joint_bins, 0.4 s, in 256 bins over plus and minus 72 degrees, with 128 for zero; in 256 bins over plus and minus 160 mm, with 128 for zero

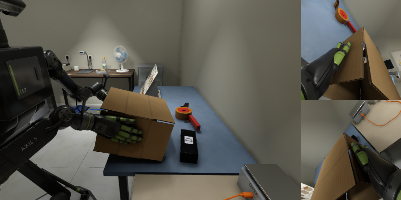R joints 31 47 -46 128 24 -51 140, 480 -65 195, 34 91 -22, 80 -41 -44, 31, tips 56 104 74, 27 144 96, 3 155 98, -18 146 96, -40 123 85. L joints 8 37 -29 131 16 -54 130, 458 85 161, 43 -88 -20, -75 -48 46, 30, tips 55 -104 74, 28 -143 93, 3 -155 100, -18 -146 96, -40 -124 84. Torso joints 429. Base. Camera 587 -629 498, 1 93 -37, 100 -1 0

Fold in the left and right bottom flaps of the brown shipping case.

156 120 130 120 169 94 130 78 130 127 128 128 128 128 128 126 131 128 128 128 127 130 124 158 128 131 126 169 89 135 80 129 129 128 127 129 131 129 130 129 128 128 129 128 128 128 128 128 128 128
